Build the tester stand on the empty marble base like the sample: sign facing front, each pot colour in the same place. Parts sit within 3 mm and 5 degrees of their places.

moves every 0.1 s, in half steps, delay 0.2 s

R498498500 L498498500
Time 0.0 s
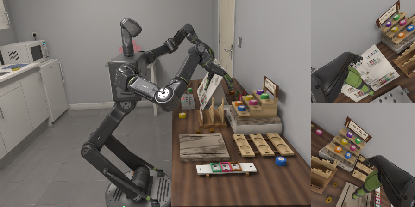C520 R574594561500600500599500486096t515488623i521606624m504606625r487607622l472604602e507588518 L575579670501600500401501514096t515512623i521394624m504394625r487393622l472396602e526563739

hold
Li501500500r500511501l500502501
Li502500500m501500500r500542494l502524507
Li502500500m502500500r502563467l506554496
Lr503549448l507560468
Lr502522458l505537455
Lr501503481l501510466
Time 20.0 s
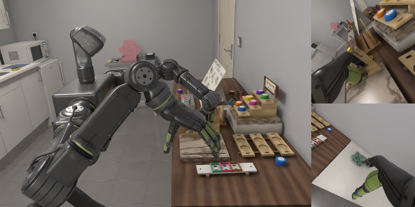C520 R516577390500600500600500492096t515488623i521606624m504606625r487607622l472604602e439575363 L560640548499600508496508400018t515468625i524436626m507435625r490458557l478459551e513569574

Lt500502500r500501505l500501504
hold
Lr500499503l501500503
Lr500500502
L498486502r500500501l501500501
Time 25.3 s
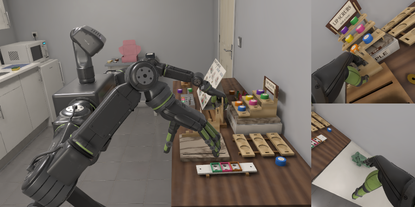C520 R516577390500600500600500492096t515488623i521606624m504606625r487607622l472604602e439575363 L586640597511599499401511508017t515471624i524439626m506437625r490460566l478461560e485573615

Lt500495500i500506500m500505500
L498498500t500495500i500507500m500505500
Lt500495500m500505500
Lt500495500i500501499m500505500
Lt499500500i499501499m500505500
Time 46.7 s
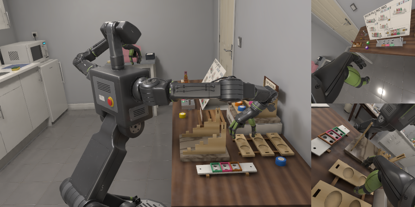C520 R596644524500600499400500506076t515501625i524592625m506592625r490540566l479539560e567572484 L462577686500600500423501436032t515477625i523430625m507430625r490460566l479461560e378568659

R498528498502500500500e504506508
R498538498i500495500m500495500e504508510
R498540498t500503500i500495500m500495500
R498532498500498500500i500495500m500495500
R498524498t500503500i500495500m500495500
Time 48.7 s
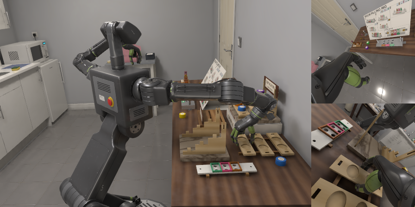C520 R596650524500600500400500503049t515511624i524574625m507575625r490540560l479539554e568574485 L462577686500600500423501436032t515477625i523430625m507430625r490460566l479461560e378568659

R498466502498466498500
R498472502498464498500
R498474502498462498500r500501498l500501499
R498474500498462500500
R498472500498464500500
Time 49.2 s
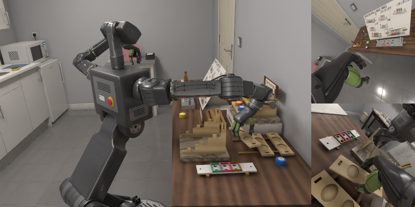C520 R596642524502600499404501472049t515511624i524574625m507575625r490541557l479540552e568570488 L462577686500600500423501436032t515477625i523430625m507430625r490460566l479461560e378568659

R498474502496464498500r499501499l500501499
R498474502498464498500e500476510
R496472502498462498500e500478508
R496470502498462498500
R496472502498464500500
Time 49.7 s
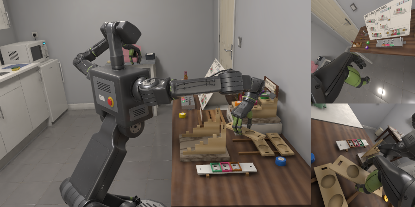C520 R596635525503600498419501441049t515511624i524574625m507575625r490542556l478542551e568565490 L462577686500600500423501436032t515477625i523430625m507430625r490460566l479461560e378568659

R498472502498464500500
R498472504496464498500
R496470504496464498500
R496468504498464498500
R496470504498464500500
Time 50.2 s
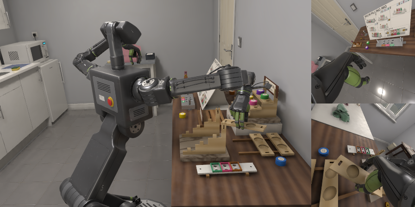C520 R595628526505600497444500417049t515511624i524574625m507575625r490542556l478542551e567562490 L462577686500600500423501436032t515477625i523430625m507430625r490460566l479461560e378568659

R496470504498464500500
R494468506498464498500
R494468506498464498500e494478496
R494466508498462500500e492474496
R496466508498462500500e492474496
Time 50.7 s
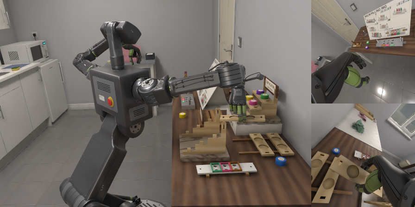C520 R594620528508600497475499403049t515511624i524574625m507575625r490542556l478542551e566557489 L462577686500600500423501436032t515477625i523430625m507430625r490460566l479461560e378568659

R494466510498464498500e492478496
R492464512498464498500e492478496
R492464514498464498500e492480498
R494464514498464498500e492482496
R492464518498462500500e492482496
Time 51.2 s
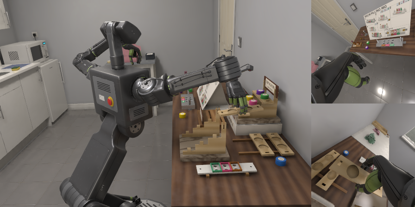C520 R593611531510599498510497401049t515511624i524574625m507575625r490542556l478542551e564551487 L462577686500600500423501436032t515477625i523430625m507430625r490460566l479461560e378568659

R490464520498464500500e492480498
R490462524498464498500
R487462530498464498500
R483462536498464498500
R481462546498464500500
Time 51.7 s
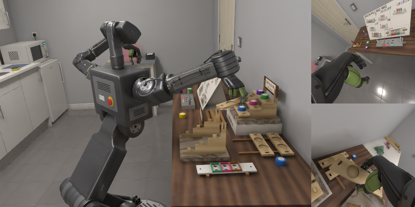C520 R591601538511599500543495410049t515511624i524574625m507575625r490542556l478542551e562546487 L462577686500600500423501436032t515477625i523430625m507430625r490460566l479461560e378568659

R475462563500468500500e491460540
R468466579500474500500e485446562
R466478587500484498500e488454578
R468492581500492500500
R479514554
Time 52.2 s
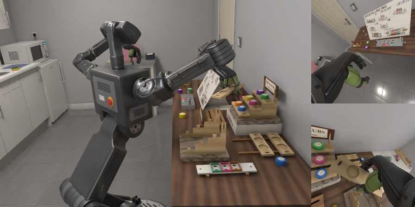C520 R584593557512599502565493424049t515511624i524574625m507575625r490542556l478542551e559536500 L462577686500600500423501436032t515477625i523430625m507430625r490460566l479461560e378568659

R490528522
R498522502
hold
hold
hold
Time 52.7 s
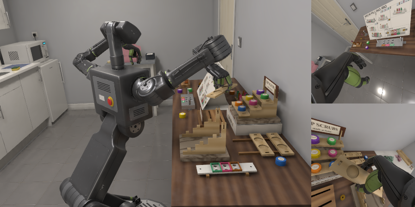C520 R581597564511599502566494425049t515511624i524574625m507575625r490542556l478542551e560536509 L462577686500600500423501436032t515477625i523430625m507430625r490460566l479461560e378568659

hold
R500498498
hold
R500498496
hold
R500498496
hold
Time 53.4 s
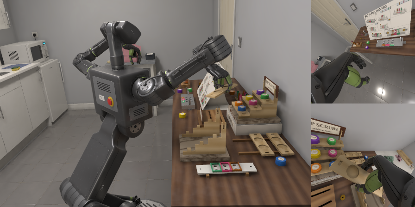C520 R581597564511599502566494425049t515511624i524574625m507575625r490542556l478542551e560536509 L462577686500600500423501436032t515477625i523430625m507430625r490460566l479461560e378568659

hold
B497500498
B487502492
B474506483
B460509474
B450511468
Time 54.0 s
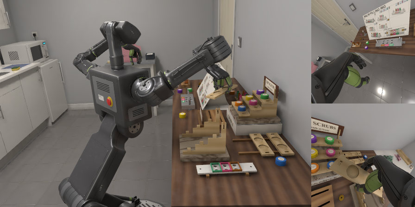C520 R578598559511599501564494424049t515511624i524574625m507575625r490542556l478542551e554536503 L462578684500600500422500438032t515477625i523430625m507430625r490460566l479461560e375568658

B444512464
B441513461
B442513462
B445513464
B453511469
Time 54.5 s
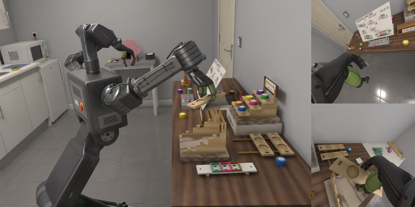C520 R549597527512599500553494416049t515511624i524574625m507575625r490542556l478542551e520536476 L451577666501600500414501449032t515477625i523430625m507430625r490460566l479461560e364568654

B463508475
B477505484
B490502493
hold
hold
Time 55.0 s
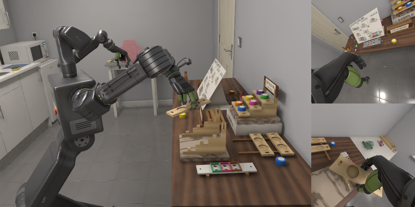C520 R531596512512599499546494412049t515511624i524574625m507575625r490542556l478542551e499536463 L444577658501600500410501456032t515477625i523430625m507430625r490460566l479461560e358567652

hold
hold
hold
R496496496
hold
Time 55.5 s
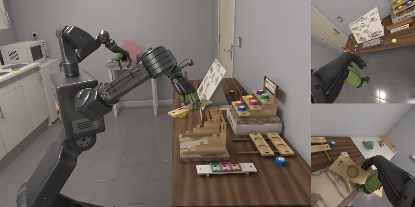C520 R532597512512599499547494412049t515511624i524574625m507575625r490542556l478542551e499536463 L445577658501600500410501456032t515477625i523430625m507430625r490460566l479461560e357568652

hold
hold
R496502518500494500500
R493508540498486500500
R493518546496478498500
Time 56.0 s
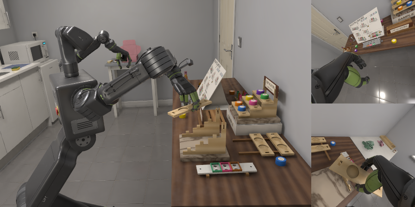C520 R532597514511599499548494412049t515511624i524574625m507575625r490542556l478542551e500536464 L446577658500600500410501456032t515477625i523430625m507430625r490460566l479461560e358568652

R493528542496470498500
R493534532496466498500
R496540524496464498500
R498544518496464498500t502522497i500489498m499490498r500501500
R496548516496464498500
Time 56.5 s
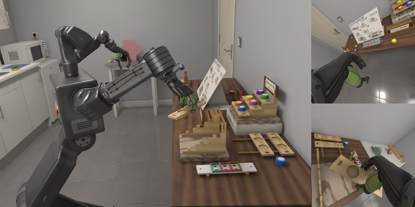C520 R531605525514599498570489429049t515511624i524574625m507575625r490542556l478542551e502538471 L446577658501600500410501456032t515477625i523430625m507430625r490460566l479461560e357568652

R496548514496464498500
R498550510496464498500
R498550506496464498500e508518494
R498550502496464498500
R498548502496464498500e512534484
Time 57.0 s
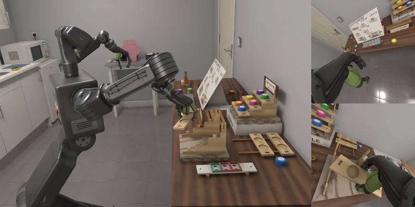C520 R531619529516599498589485457049t516511624i525574625m506575626r490543556l478542551e505544471 L446577658501600500410501456032t515477625i523430625m507430625r490460566l479461560e357568652

R498552502496464500500e516548476
R498554502496466500500e517560472
R498556500498470498500e512554478
R500550498498480498500e508538492
R500538498
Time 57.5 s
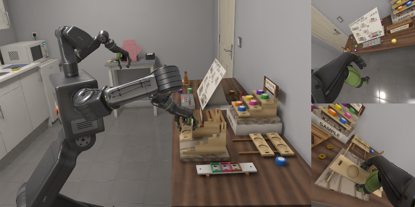C520 R531634530518598500598483488049t516511624i525574625m506575626r490543556l478542551e509556466 L446577658500600500410500456032t515477625i523430625m507430625r490460566l479461560e357568652

R498522498500498500500
hold
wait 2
R500500498
R500504498
R498508500498500498500
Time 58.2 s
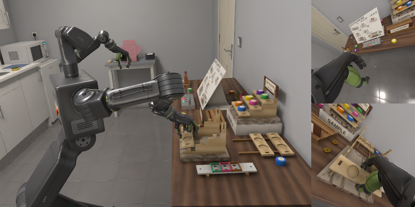C520 R531640530518598500598482492049t516511624i525574625m506575626r490543556l478542551e509559466 L446577658501600500410501456032t515477625i523430625m507430625r490460566l479461560e358568652

R498510500
R498510500498500500500
R498508500
R498506498
R498504496
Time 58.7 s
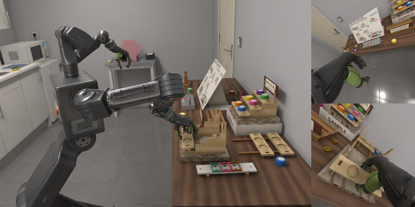C520 R531643530518598498598481492049t516511624i525574625m506575626r490543556l478542551e510561469 L446577658501600500410501456032t515477625i523430625m507430625r490460566l479461560e358568652

R500502496
R500500498
R500500500
hold
R500500496
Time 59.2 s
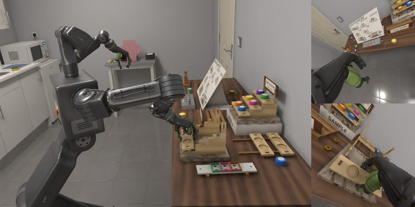C520 R531644530518598498598481492049t516511624i525574625m506575626r490543556l478542551e510562469 L446577658501600500410501456032t515477625i523430625m507430625r490460566l479461560e358568652

R504500496
R506502496500500504500
R506502496500500510500
R504502498502500516500e498508480
R502502498504500516500
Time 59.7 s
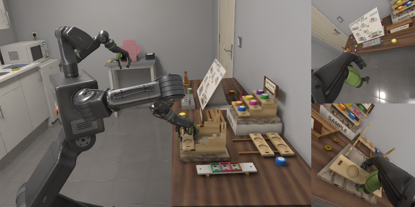C520 R532644530516599498598484492049t516511624i525574625m506575626r490543556l478542551e510562468 L446577658501600500410501456032t515477625i523430625m507430625r490460566l479461560e358568652

R500504498502500514500e500516480
R500504498502500510500
R502506498502500508500
R500506498
R498504498500500502500
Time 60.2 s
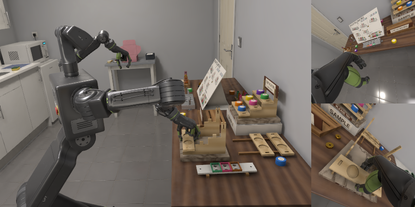C520 R532646530504600499600496492049t516511624i525574625m506575626r490543556l478542551e510565464 L446577658501600500410501456032t515477625i523430625m507430625r490460566l479461560e357567652

R498504498500500502500
R500502498
R500500498
hold
hold
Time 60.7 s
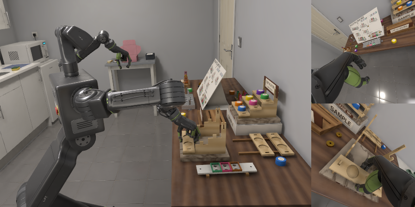C520 R532648530501600499600499492049t516511624i525574625m506575626r490543556l478542551e510565464 L446577658501600500410501456032t515477625i523430625m507430625r490460566l479461560e357567652

Rt501512499i499494499m500494498 L522498502500496500500t500510500i500490500m500490500
R498496498t500501500i500499500m500499500 L546498511500492500500t500521500i500478500m500478500
R500476498t500498500i500502500m500502500 L564500515500482500500
R500450496t500496500i500504500m500504500 L572500517500472500500
R498424494500496500500t500492500i500513500m500512500r500499502l500499501 L576502520502468500500
R498406494500492500500t500494500m500511500r500498504l500498504 L576504520502466500500
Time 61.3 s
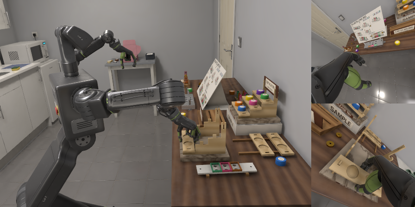C520 R532644530501600499600499492053t516508624i525576626m506576626r490543556l478542551e509563462 L456578661500600500415500447071t515496625i523409626m507410625r490460566l479461560e367560654

R498398490500488500500t499500500i499507500r500499503l500499503 L574506518502464500500e576458496
R498396486500484502500r500499506l501499505 L574510518502464500500e578458490
R500394480500480502500 L576512520502464498500
R501396474500480500500t500502500r500499505l500500503e465468445 L576516520500464498500
R501400466500480500500r500500502l500500502e463476443 L572524519500464500500
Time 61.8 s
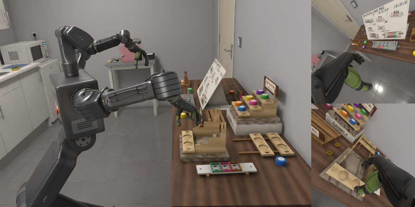C520 R532619528501600499600499503068t515505624i524588626m506588626r490541562l478540556e503552451 L477580667500600500436500423075t515498625i523408625m507408625r490460566l479461560e388549652

R501402458500480500500r500500502e461486439 L568532519502466500500
R501410446500480502500l501500501e459500435 L558542515502468500500
R501416438500480502500l501500501e459512435 L546550511502472498500
R503426428500480500500e459522435 L528546507502482498500
R504434420500480500500 L512536504
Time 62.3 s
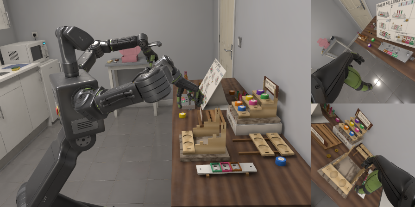C520 R532593516501600500598500522066t515506624i524588626m506588626r490540566l478540559e492550434 L496590672500600500464500407075t515498625i523408625m507408625r490460566l479461560e411548647

R504446410500478500500 L502520500500498500500
R504458404500480500500
R504472404500484500500
R506482412500486500500
R503488430
